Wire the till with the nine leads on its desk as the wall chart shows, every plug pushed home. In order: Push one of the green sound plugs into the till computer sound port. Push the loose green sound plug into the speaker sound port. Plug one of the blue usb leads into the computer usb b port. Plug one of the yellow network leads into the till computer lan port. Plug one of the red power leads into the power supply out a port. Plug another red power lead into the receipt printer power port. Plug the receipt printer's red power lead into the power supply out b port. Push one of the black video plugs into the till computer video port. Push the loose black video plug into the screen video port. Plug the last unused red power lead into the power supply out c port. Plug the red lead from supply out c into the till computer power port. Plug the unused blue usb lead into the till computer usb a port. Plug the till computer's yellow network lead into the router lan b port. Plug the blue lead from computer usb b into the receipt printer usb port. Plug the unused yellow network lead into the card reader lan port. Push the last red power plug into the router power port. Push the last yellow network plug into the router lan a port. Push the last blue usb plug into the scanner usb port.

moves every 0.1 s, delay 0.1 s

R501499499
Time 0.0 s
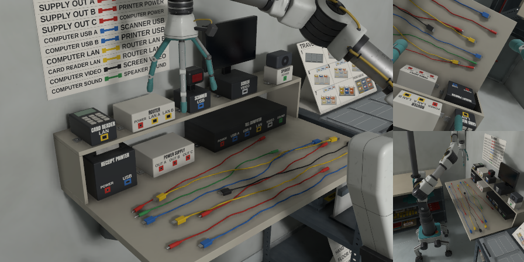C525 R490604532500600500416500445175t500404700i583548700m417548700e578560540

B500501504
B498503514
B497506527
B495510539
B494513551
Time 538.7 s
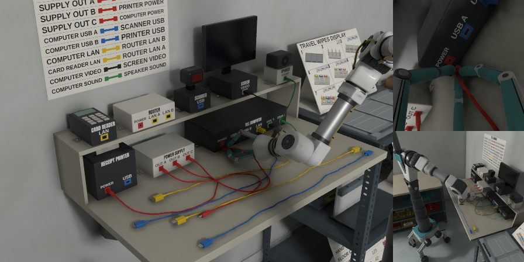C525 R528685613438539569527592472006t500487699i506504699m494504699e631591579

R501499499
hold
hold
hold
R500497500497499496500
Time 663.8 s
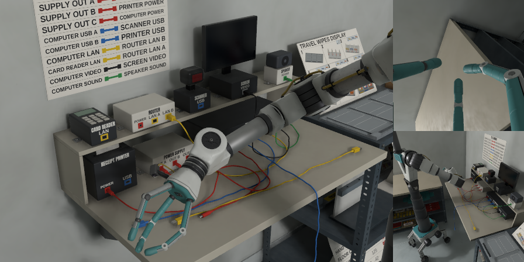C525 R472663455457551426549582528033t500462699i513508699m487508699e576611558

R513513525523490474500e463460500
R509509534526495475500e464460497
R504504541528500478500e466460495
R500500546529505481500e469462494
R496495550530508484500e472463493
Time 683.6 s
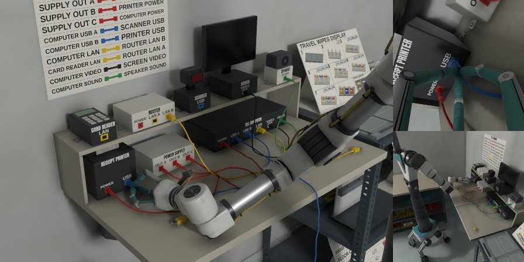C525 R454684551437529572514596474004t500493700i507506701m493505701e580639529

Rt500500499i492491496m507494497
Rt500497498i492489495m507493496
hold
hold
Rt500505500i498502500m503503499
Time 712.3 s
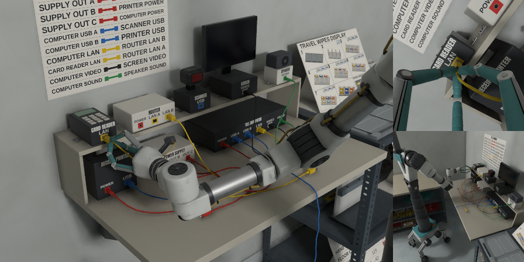C525 R441644544434503575506600501004t500491699i507504699m493504699e572637523

R496499506t500504499i495502499m504505498
R496499506t500501500i493498499m506501499
R496499505t500498500i492494499m507495499
hold
Rt500497501i498494500m502493500
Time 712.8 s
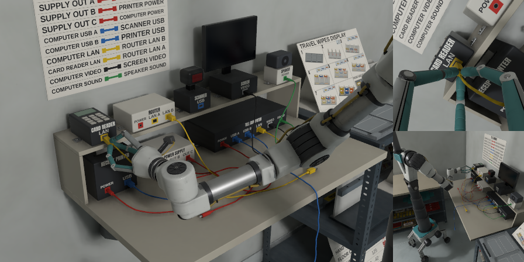C525 R441645545434503575506600501005t500493699i507506700m493507700e572636524

R496496505i498493499m503491499
Ri497492499m505489499
Rt500501500i496494499m506490499
Rt500505499i495497499m507493499
Rt500509497i494501499m507497498
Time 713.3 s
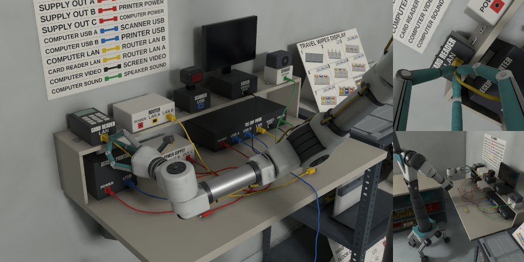C525 R441645545434503575506600501004t500488701i507500700m494500700e572636524

hold
hold
R497498507
R496498509t500502499i499502500m501502499
R494498511t500503499i498504500m501503499
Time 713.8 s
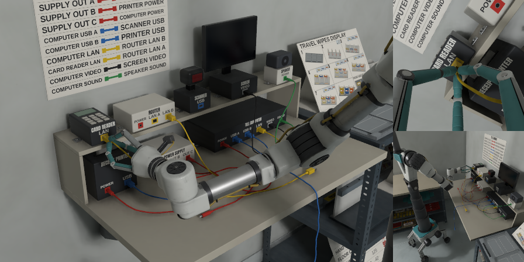C525 R440644545434503575506600501003t500490700i506502700m494502700e572636524

R494498510t500504499i497505500m502504499
R496499508t500505499m503503499
Ri496504501m505502500
Ri496502502m507499501
hold
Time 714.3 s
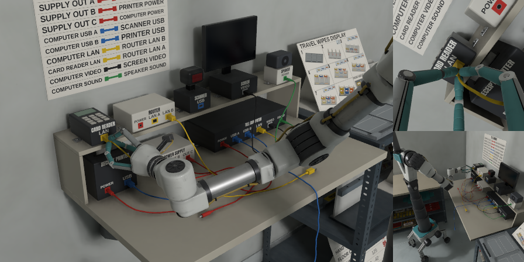C525 R440644546434503575506600501003t500492699i506505699m493505699e571636524

hold
Rt500498500i499498500m502497499
R497499506i498497500m503495499
R498499503t500498500i498497499m503494498
R500497500t500500499i497499500m505496498
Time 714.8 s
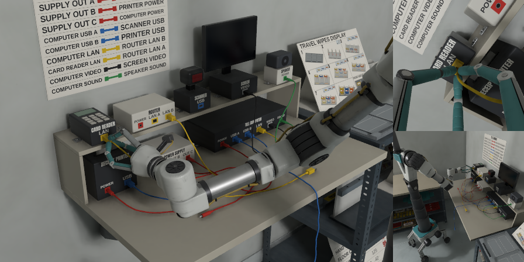C525 R440645546434503575506600501004t500489700i506502699m493503699e571636524

R501497498t500503499i497501500m506497498
R502496497t500506498i496502500
hold
R501498498
Rt500501501i499500499m503500499
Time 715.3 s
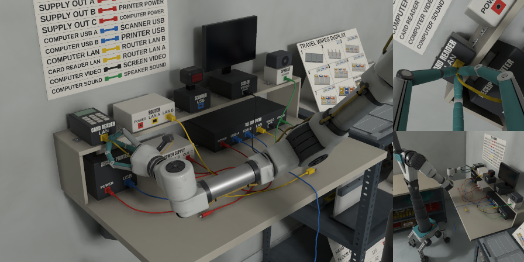C525 R440644546434503575506600501003t500491699i506503700m493504700e571636524

Rm504499499
Rt500502501m505499498
Ri497499499m506497498
Rt500484500i508505499m494504499
Rt500488498i513508499m488507499
Rt500487498i513508500m487508499
Rt500482499i503501500m494503500
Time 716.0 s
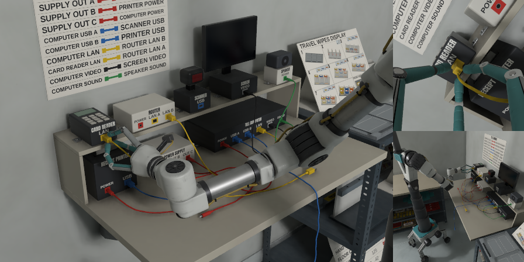C525 R440644546434503575506600501029t500478699i518511699m484510699e571636524

Rt500479501i496497501m502498501
Rm505496501
hold
Rt500499500
Ri499500500
hold
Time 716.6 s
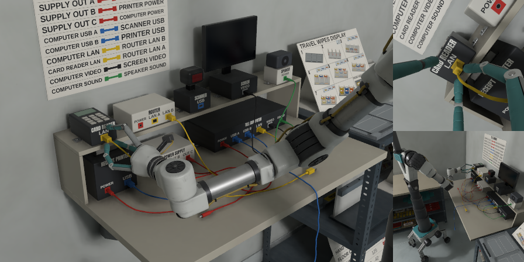C525 R440644546434503575506600501037t500457700i513508700m487508700e571636524

hold
R506489492
R512479485e504501504
R522473473e509504502
R531475464
R538482455
R542488451
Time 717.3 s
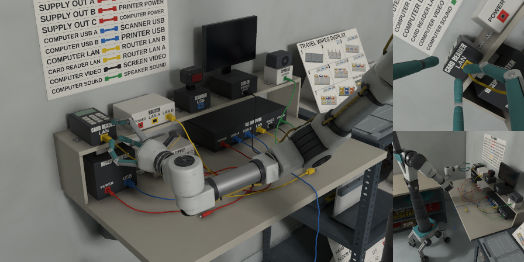C525 R448636536434504575506600500036t500457700i513508700m487508700e576639523

R544493448
R545496448
R543498450
R540499454
R532499462e509509485
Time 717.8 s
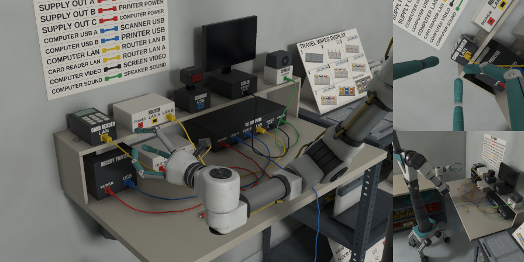C525 R465634516434504575506600501036t500457700i513508700m487508700e583645516

R524499472
R513499484
R506500493
R502499497
R501499498
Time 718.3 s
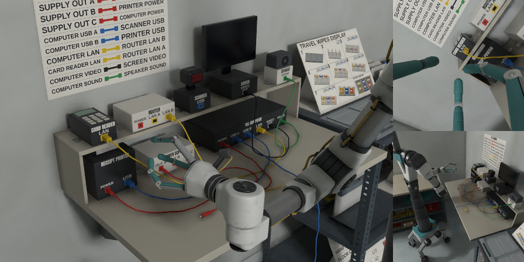C525 R475634505434503575506600501036t500457700i513508700m487508700e586648512

hold
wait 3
R498497497501499500500
R495495495503497500500
R491493493505495499500e499498503
R488490490507492499500e500498504
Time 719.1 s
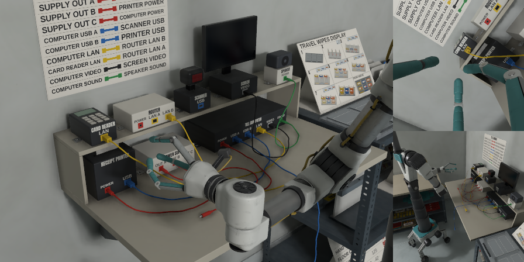C525 R474633504432502574506600503036t500457700i513508700m487508700e585647512

R484487486508490499500e499498505
R481484481511487499500e498497508
R478481477513485499500e497497509
R476479473516483499500e497496510
R475477470518481499500e497494514
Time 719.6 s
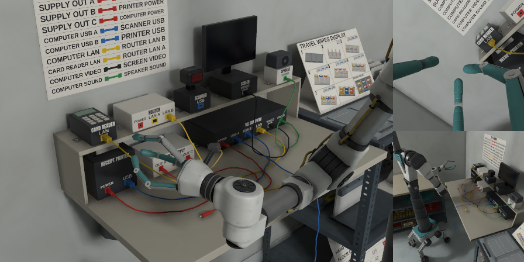C525 R464626496421493561506598519036t500457700i513508700m487508700e584647514

R476477471519479500500e498492522
R478477471520477501500e499489529
R480479471522476501500e499486534
R484482467524474501500e500484536
R488486464526473501500e500482538
